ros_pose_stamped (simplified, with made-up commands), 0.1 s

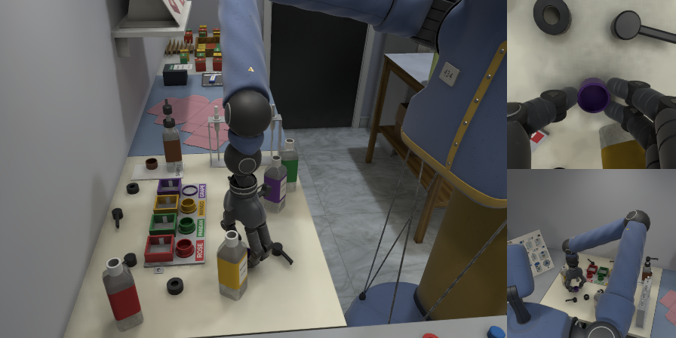R 690 42 36, -1 2 -100, -47 88 2, 30, tips 0 -26 176, 15 26 177, -15 26 178. Base. Camera 848 684 710, -22 -80 -55, -96 26 0
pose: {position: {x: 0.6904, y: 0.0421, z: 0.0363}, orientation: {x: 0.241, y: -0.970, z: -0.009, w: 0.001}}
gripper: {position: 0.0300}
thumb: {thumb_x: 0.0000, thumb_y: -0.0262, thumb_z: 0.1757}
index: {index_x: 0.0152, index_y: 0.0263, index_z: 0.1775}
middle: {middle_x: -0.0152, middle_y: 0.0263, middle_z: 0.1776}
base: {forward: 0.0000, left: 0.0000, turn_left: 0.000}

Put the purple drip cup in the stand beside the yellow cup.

pose: {position: {x: 0.6955, y: 0.0228, z: 0.0631}, orientation: {x: 0.233, y: -0.973, z: -0.009, w: 0.001}}
gripper: {position: 0.0152}
thumb: {thumb_x: 0.0000, thumb_y: -0.0204, thumb_z: 0.1748}
index: {index_x: 0.0152, index_y: 0.0221, index_z: 0.1763}
middle: {middle_x: -0.0152, middle_y: 0.0203, middle_z: 0.1767}
